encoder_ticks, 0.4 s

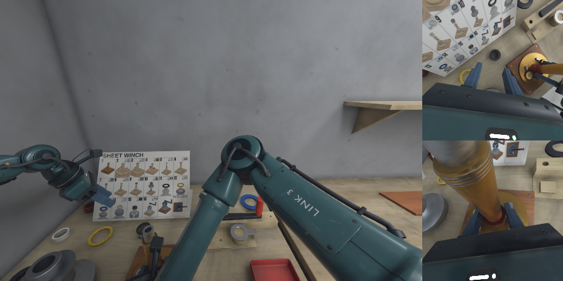R joints 103 -6 -126 118 -139 84 136, 402 43 82, 77 6 -63, 8 -100 0, 50. L joints 108 44 -111 82 -59 59 -34, 575 182 207, 21 -45 -87, -90 -44 1, 46. Torso joints 431. Base. Head -18 19. Camera 118 -28 541, 90 -28 -33, -30 -95 0
3218,1975,620,3391,461,2999,3593,50,3282,2551,784,2986,1375,2716,1662,46,431,0,0,2048,1849,2270

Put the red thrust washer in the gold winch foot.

3217,1977,620,3388,468,2992,3585,62,3282,2551,784,2985,1375,2716,1662,46,431,0,0,2048,1849,2270
